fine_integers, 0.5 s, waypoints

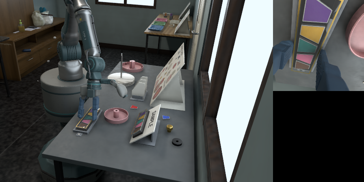R 457 -319 32, 18 -33 -93, 95 31 8, 52. Base. Camera 1051 -1055 648, -40 80 -45, 88 48 5
45674,-31947,3220,16470,22395,-2269,5176,0,0,0

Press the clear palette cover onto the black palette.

45629,-31974,3523,16457,22407,-2220,4073,4,16,2
